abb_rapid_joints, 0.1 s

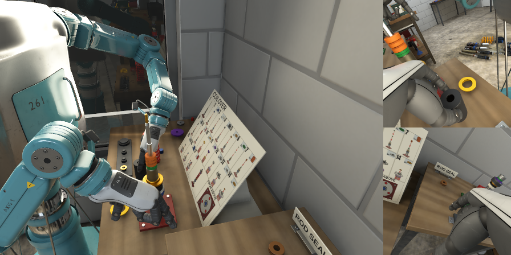R joints 17 17 -5 134 17 -102 23, 439 -220 920, 0 14 -99, 100 -4 0, 72, tips 15 -12 123, 16 105 124, 6 44 74. L joints 71 44 -99 107 99 -40 -24, 330 78 811, -36 -8 -93, -20 98 0, 19, tips 15 -22 124, 16 -70 125, 6 -43 64. Torso joints 302. Base. Camera 573 -535 1329, -10 85 -51, 99 12 0
T_ROB_R: MoveAbsJ [16.6,16.6,-4.9,133.6,17.2,-101.9,23.1], vmax, fine, tool0;
T_ROB_R: g_MoveTo 72.0;
T_ROB_R: Set_thumb [15.1,-12.3,123.0];
T_ROB_R: Set_index [15.6,105.5,123.8];
T_ROB_R: Set_middle [6.1,44.0,74.0];
T_ROB_L: MoveAbsJ [70.8,44.0,-98.6,106.6,99.5,-40.5,-24.2], vmax, fine, tool0;
T_ROB_L: g_MoveTo 19.4;
T_ROB_L: Set_thumb [15.3,-22.3,124.0];
T_ROB_L: Set_index [15.5,-70.3,125.2];
T_ROB_L: Set_middle [6.4,-43.3,64.4];
Set_torso [302.0];
Set_base [0.0,0.0,0.0];

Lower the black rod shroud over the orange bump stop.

T_ROB_R: MoveAbsJ [16.6,16.6,-4.9,133.6,17.1,-101.8,23.0], vmax, fine, tool0;
T_ROB_R: g_MoveTo 71.6;
T_ROB_R: Set_thumb [15.0,-12.0,123.1];
T_ROB_R: Set_index [15.8,105.6,124.2];
T_ROB_R: Set_middle [6.1,44.0,73.8];
T_ROB_L: MoveAbsJ [76.8,44.3,-96.0,110.5,103.5,-46.9,-22.5], vmax, fine, tool0;
T_ROB_L: g_MoveTo 4.9;
T_ROB_L: Set_thumb [17.2,-42.1,119.0];
T_ROB_L: Set_index [18.0,-51.3,120.1];
T_ROB_L: Set_middle [6.4,-44.3,62.6];
Set_base [-0.1,0.0,0.0];
